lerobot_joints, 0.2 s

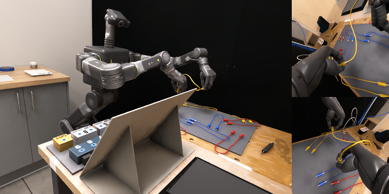R joints 92 27 -76 100 66 -68 62, 523 24 1019, -6 30 -95, 95 31 4, 6, tips 15 35 124, 23 54 125, 6 57 126, -10 43 56, -22 42 51. L joints 89 30 -60 68 74 -77 -11, 648 169 1033, 6 10 -99, -74 67 2, 9, tips 15 -34 124, 24 -57 126, 6 -58 125, -10 -42 56, -22 -42 51. Torso joints 256. Base. Camera 809 -953 1292, -43 85 -32, 88 47 8
{"right_j1.pos": 91.9, "right_j2.pos": 27.2, "right_j3.pos": -75.6, "right_j4.pos": 100.2, "right_j5.pos": 66.3, "right_j6.pos": -68.2, "right_j7.pos": 62.3, "right_grip.pos": 6, "right_thumb_x.pos": 15.3, "right_thumb_y.pos": 34.7, "right_thumb_z.pos": 124.0, "right_index_x.pos": 23.2, "right_index_y.pos": 54.1, "right_index_z.pos": 125.0, "right_middle_x.pos": 5.7, "right_middle_y.pos": 57.4, "right_middle_z.pos": 125.5, "right_ring_x.pos": -9.8, "right_ring_y.pos": 42.7, "right_ring_z.pos": 55.6, "right_little_x.pos": -22.0, "right_little_y.pos": 42.1, "right_little_z.pos": 51.1, "left_j1.pos": 89.1, "left_j2.pos": 29.9, "left_j3.pos": -60.2, "left_j4.pos": 68.2, "left_j5.pos": 74.4, "left_j6.pos": -76.9, "left_j7.pos": -10.5, "left_grip.pos": 9, "left_thumb_x.pos": 15.3, "left_thumb_y.pos": -33.9, "left_thumb_z.pos": 124.2, "left_index_x.pos": 24.0, "left_index_y.pos": -56.9, "left_index_z.pos": 126.0, "left_middle_x.pos": 6.5, "left_middle_y.pos": -58.2, "left_middle_z.pos": 124.9, "left_ring_x.pos": -10.0, "left_ring_y.pos": -42.5, "left_ring_z.pos": 56.2, "left_little_x.pos": -21.8, "left_little_y.pos": -41.9, "left_little_z.pos": 51.1, "t1.pos": 256.3, "forward.pos": 0.0, "left.pos": 0.0, "turn_left.pos": 0.0}

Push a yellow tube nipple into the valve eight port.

{"right_j1.pos": 92.5, "right_j2.pos": 30.4, "right_j3.pos": -75.0, "right_j4.pos": 103.6, "right_j5.pos": 67.9, "right_j6.pos": -70.3, "right_j7.pos": 61.8, "right_grip.pos": 0, "right_thumb_x.pos": 13.5, "right_thumb_y.pos": 42.0, "right_thumb_z.pos": 122.0, "right_index_x.pos": 22.9, "right_index_y.pos": 52.6, "right_index_z.pos": 124.6, "right_middle_x.pos": 5.4, "right_middle_y.pos": 50.3, "right_middle_z.pos": 122.5, "right_ring_x.pos": -9.8, "right_ring_y.pos": 42.9, "right_ring_z.pos": 55.3, "right_little_x.pos": -21.7, "right_little_y.pos": 42.1, "right_little_z.pos": 51.2, "left_j1.pos": 82.6, "left_j2.pos": 29.6, "left_j3.pos": -58.9, "left_j4.pos": 65.6, "left_j5.pos": 76.3, "left_j6.pos": -71.9, "left_j7.pos": -16.0, "left_grip.pos": 0, "left_thumb_x.pos": 17.8, "left_thumb_y.pos": -47.9, "left_thumb_z.pos": 120.0, "left_index_x.pos": 22.1, "left_index_y.pos": -48.1, "left_index_z.pos": 122.9, "left_middle_x.pos": 6.0, "left_middle_y.pos": -52.6, "left_middle_z.pos": 123.0, "left_ring_x.pos": -10.5, "left_ring_y.pos": -42.0, "left_ring_z.pos": 56.7, "left_little_x.pos": -21.1, "left_little_y.pos": -41.1, "left_little_z.pos": 51.6, "t1.pos": 256.2, "forward.pos": 0.0, "left.pos": 0.1, "turn_left.pos": 0.0}
